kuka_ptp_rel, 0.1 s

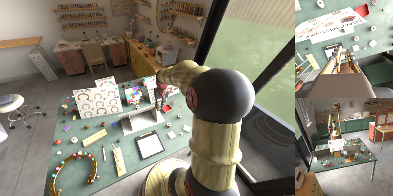R joints 17 -6 29 102 -1 55 -1, 483 -136 323, 1 -1 -100, -26 -96 1, 19. Torso joints 277. Base. Camera 49 158 950, 64 -28 -72, -41 -91 0

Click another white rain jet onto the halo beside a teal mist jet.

PTP_REL {A1 -2.90, A2 -1.23, A3 0.18, A4 1.30, A5 -0.08, A6 -0.36, A7 1.69}
GRIP(0.5)
